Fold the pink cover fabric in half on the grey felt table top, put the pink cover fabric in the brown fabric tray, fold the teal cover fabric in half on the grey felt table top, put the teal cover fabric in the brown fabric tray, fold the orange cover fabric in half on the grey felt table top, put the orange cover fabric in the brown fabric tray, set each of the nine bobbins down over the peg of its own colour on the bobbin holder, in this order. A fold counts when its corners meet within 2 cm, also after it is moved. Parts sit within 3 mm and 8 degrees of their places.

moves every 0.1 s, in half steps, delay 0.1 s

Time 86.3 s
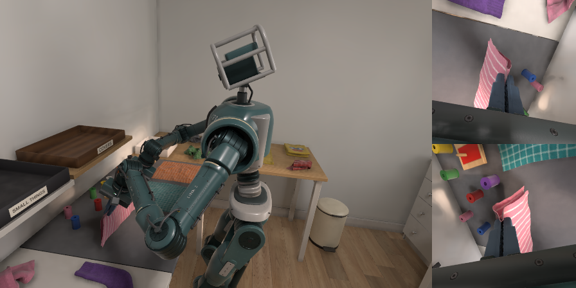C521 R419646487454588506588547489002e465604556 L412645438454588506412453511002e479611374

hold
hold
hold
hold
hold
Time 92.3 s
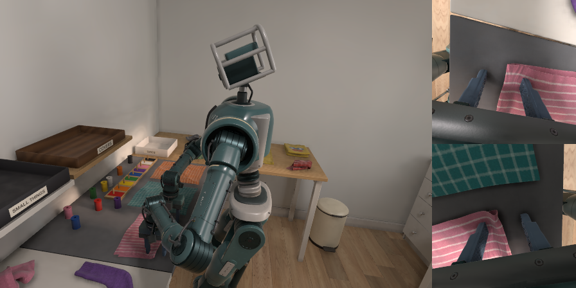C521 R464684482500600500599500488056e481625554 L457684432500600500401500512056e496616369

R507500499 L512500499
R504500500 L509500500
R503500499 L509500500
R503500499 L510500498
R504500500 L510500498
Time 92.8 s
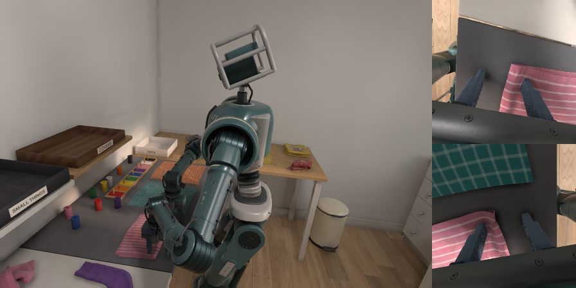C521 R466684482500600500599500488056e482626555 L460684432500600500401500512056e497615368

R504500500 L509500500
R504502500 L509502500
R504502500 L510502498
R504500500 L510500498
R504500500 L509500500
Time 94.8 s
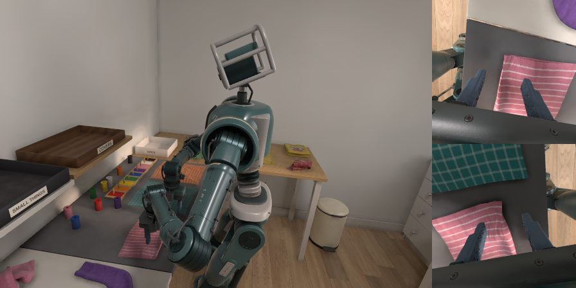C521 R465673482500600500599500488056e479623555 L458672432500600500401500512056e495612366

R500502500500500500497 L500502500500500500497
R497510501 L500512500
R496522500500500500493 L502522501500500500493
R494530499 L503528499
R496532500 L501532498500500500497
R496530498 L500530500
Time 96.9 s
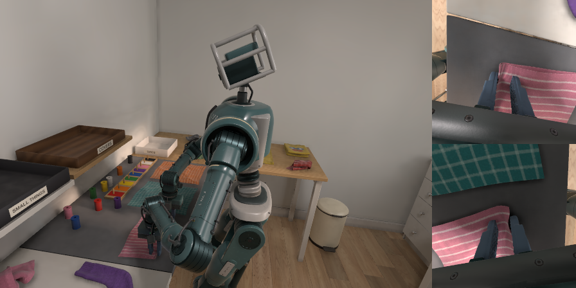C521 R463685482500600500599500488021e481625554 L456684432500600500401500512021e495616369

R495502502 L493502501
R495502502500500500496 L493502501500500500495
R493502501 L491502500
R493502501501500498496 L491502500500500500497
R493502501 L491502500
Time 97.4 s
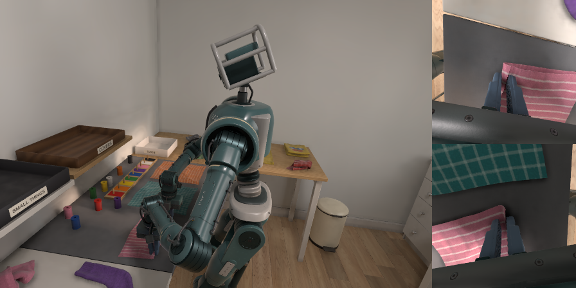C521 R462685482500600500599500488006e481625554 L455684432500600500401500512006e495616370

R491504500 L489504499500500500495
R490504502 L491502500
L491502500
R495502502
R495500502 L496500500
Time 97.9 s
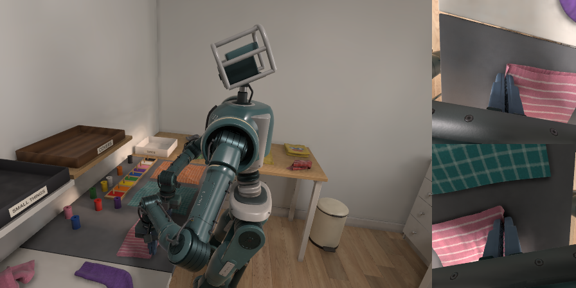C521 R461685482501600500599499488004e480625553 L454684432501600500401501512002e494617370

L496500500
hold
R500500500499500502495
hold
R500502500
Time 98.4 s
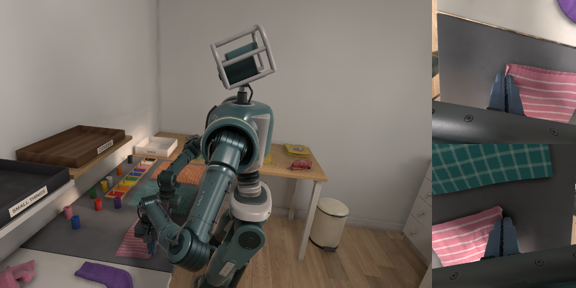C521 R460684482500600500599500488002e480625554 L453684432500600500401500512002e494617370

hold
hold
R496490500 L496490500
R491476500 L493478501
R488468501 L488468501
R486464502 L486464502
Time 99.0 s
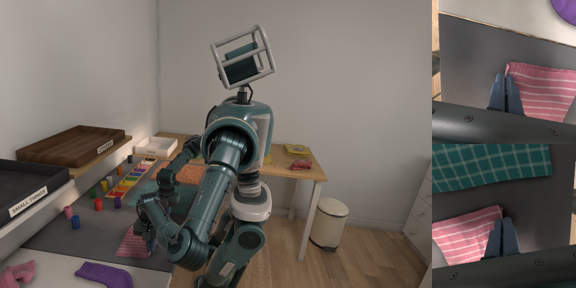C521 R459681482500600500599500488002e479624554 L452680432500600500401500512002e493616370

R486462502 L484462501
R483462503 L484462501
R481458502 L481460502
R479456503499500502500 L477456502501500503500
R472452502502500505500 L471452504501500507500
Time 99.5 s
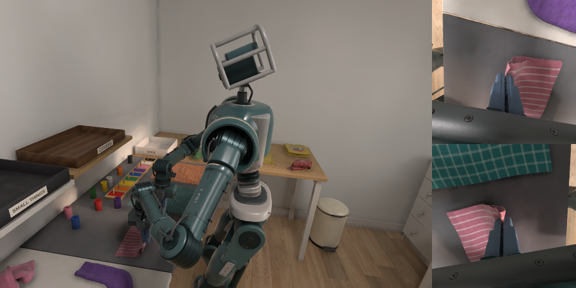C521 R454670483499600500599501488002e476620554 L447670433500600500401500512002e489614370

R467450504502500510500 L468450502500500509500
R465450503502500514500 L465450503500500513500
R466452506502500514500 L464452505501500516500
R466448506501500516500e478468505 L464450505503500517500
R466446506501500516500 L466448506503500517500
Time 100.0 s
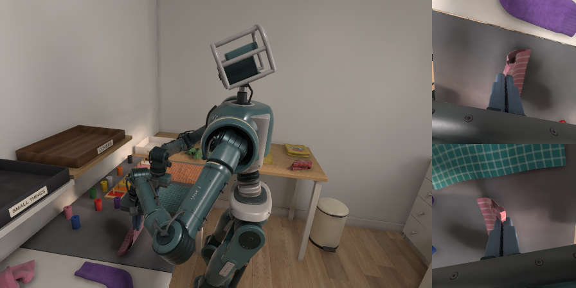C521 R445657484489599501599511488002e471614555 L439656434488599501401488512002e485611370

R469446510503500517500 L470446508501500516500
R473440511503500517500 L471440510501500516500
R473430514503500517500e478454514 L471430515502500519500
R472422518502500519500e471434519 L470422517502500519500e473494514
R472418518502500519500e469418523 L470418517502500519500
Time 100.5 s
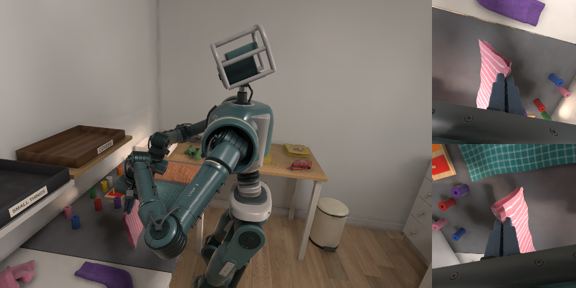C521 R437640487473596503595527489002e465604557 L430639437473596503405472512002e480608371

R472418518502500519500e473410520 L474418518502500519500e464476512
R474416517502500519500e480414519 L474416517501500521500e460458505
R478416518502500519500e487418518 L476416518502500519500e460448501
R478414518502500519500e490420515 L478416518502500519500e460440501
R478414518504500520500e495416515 L478414518502500519500e463442503
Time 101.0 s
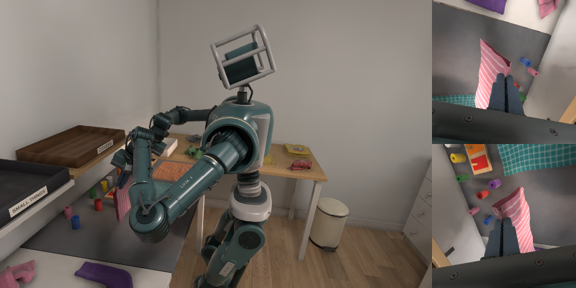C521 R430617492456590505589544489002e459582562 L423616442456590505411456511002e470600374

R479414517502500519500e502418514 L479416517502500519500e468444507
R480414515502500519500e505432513 L479416517502500519500e471438504
R481414517502500519500e507444512 L479414517502500519500e473436505
R481414517502500519500e513432515 L479414517503500517500e477434507
R481412517503500517500e516430514 L481414517503500517500e480432508
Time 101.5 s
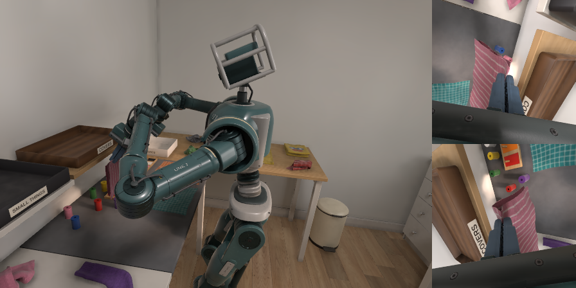C521 R424594497441580507580559490002e459562566 L418593447441580507420441510002e461583376

R482414518503500517500e515444510 L483414516503500517500e481436511
R485414517501502516500 L483414516503500517500e483446516
R485412517501502516500 L483412516501500516500e488440516
R485414517503500517500 L485412517500500518500e488442521
R487414518503500517500 L487414518500500518500e492444516
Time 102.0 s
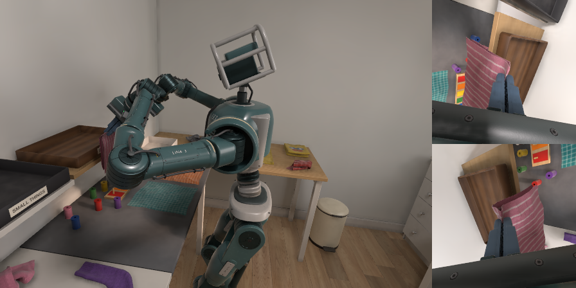C521 R420570501430570509570571491002e464547569 L413569451429570508430429508002e456566379

R490422517501500516500 L488424516502500514500e497450512
R491436514500500513500 L490436511503500512500e500460509
R494456508500500509500 L494456508
R496474505502500505500 L496476505500500504500
L497490501
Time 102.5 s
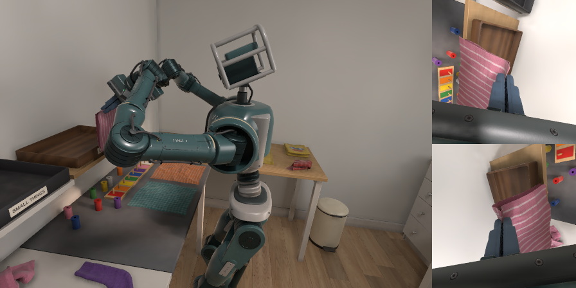C521 R418553505422562509561579492002e467539571 L411552455423563509438422507002e455554383

L500496500
R500500500
hold
hold
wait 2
R490500502 L490500502
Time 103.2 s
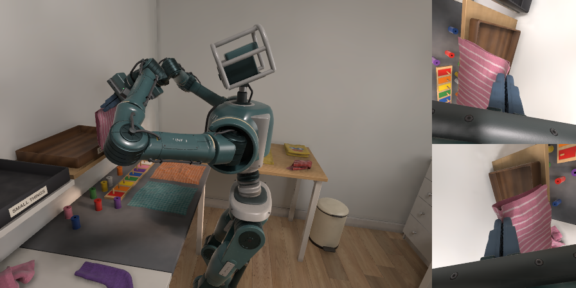C521 R417552505422561510561579493002e468539571 L411551455422562509439421507002e455553384

R480500504 L479500503499500502500
R466500506 L464500505501500503500
R453500506501500503500 L453500506501500503500
R444500507500500504500 L443500508501500503500
R437498508 L436500509500500504500
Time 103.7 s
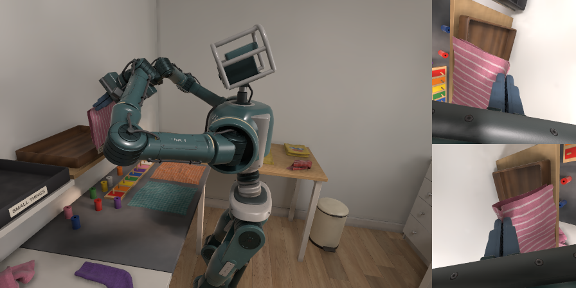C521 R409552506421561510560579493002e467540571 L402551456421561510440421507002e453554386

R433498510500500504500 L431500510
R431498510 L431498510500500504500
R432500508500500504500 L431498510
R434500509500500504500 L431498510500500504500
R437498508 L436500509500500504500
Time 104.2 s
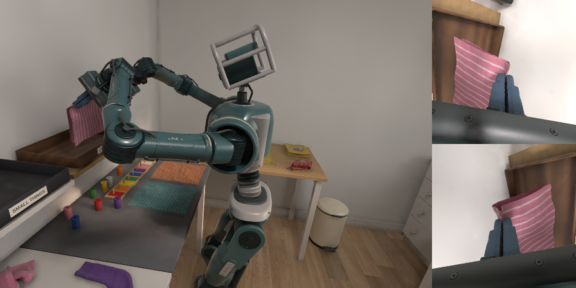C521 R391552509420559510558581493002e464543568 L383551459420559509442419507002e450556391

R437498508500500504500 L438500508502500505500
R439502507e493502481 L439500507
R441504508502500505500 L441502508500500504500e492496523
R441502508 L441504508500500504500
R441508508500500504500 L441504508502500505500
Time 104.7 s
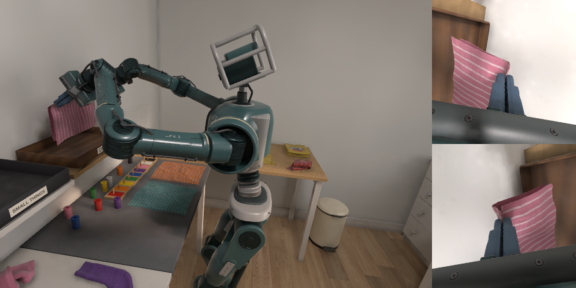C521 R374552511418556511555583493002e462544562 L367551461418556510444417507002e447556398

R442510506500500504500 L441510508502500505500
R444510507500500504500 L444512507500500504500
R448512506 L448512506
R454514505501500503500 L455512507
R463514504 L464514505501500503500
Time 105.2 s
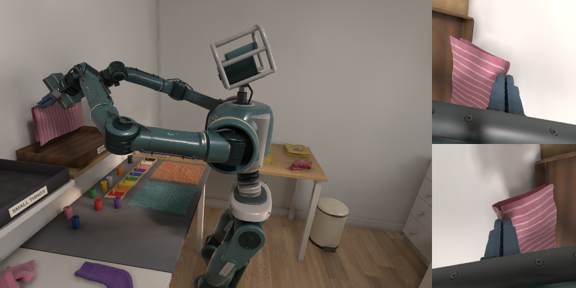C521 R358555513416554511553584493002e459547554 L351554462416554510446416506002e444557407

R472514502 L472514502
R479514503500500500500 L477514502500500500500
R481516502498500499500 L481516502
R483522503499500497500 L483520503499500497500
R484524501499500497500 L486522502
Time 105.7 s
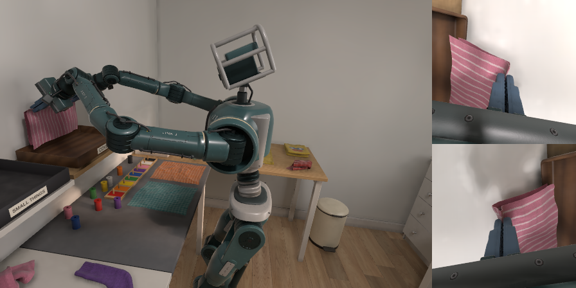C521 R351559513416554510554584493002e457550548 L344559463416554510447416506002e442558412

R489526499500500496500 L490524502499500497500
R496526500500500496500 L496526500500500496500
R503526499500500496500 L502528501501500494500
R509526500499500493500 L509528500499500493500
R513526500498500490500 L514526498498500490500
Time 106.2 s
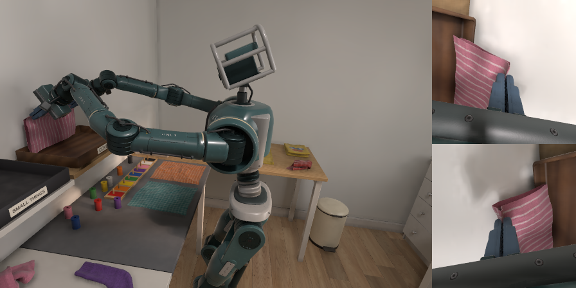C521 R350566513419557510557582493002e456553546 L343566464419558510443418507002e442561414

R516526499498500490500 L517524497498500490500
R521526499500500491500 L520526496500500491500
R526524497498500490500 L524526496499500488500
R529524496499500488500e504500520 L529526496499500488500
R530526497499500488500 L532524498499500488500
